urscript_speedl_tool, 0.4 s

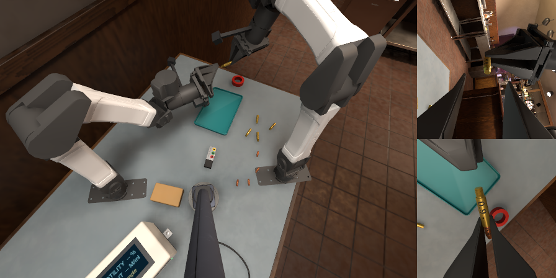R 80 394 510, -21 95 25, -50 -32 80, 9. L 17 402 476, 88 0 48, 18 -93 -32, 46. Camera 626, 0 88 47, 100 0 0

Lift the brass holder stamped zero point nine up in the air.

speedl(in_tool([0.000, -0.001, 0.000, 0.01, 0.00, 0.01]), a=5) # right
rq_move(255) # right
speedl(in_tool([-0.003, 0.005, 0.026, -0.04, -0.07, 0.06]), a=5) # left
rq_move(99) # left
